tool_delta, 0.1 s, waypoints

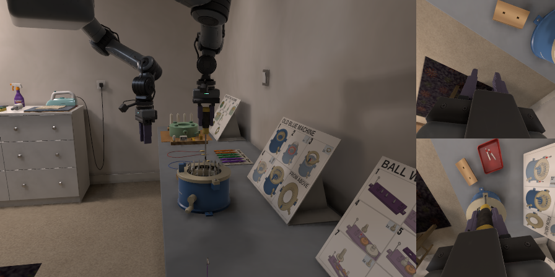R -8 204 1125, 0 100 0, 99 0 11, 30. L -245 284 1184, 0 100 0, 50 0 -87, 36. Base. Camera 473, 0 23 97, 100 -1 0

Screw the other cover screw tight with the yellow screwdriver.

R500500501500500558470 L500500500499500500500 B500501500
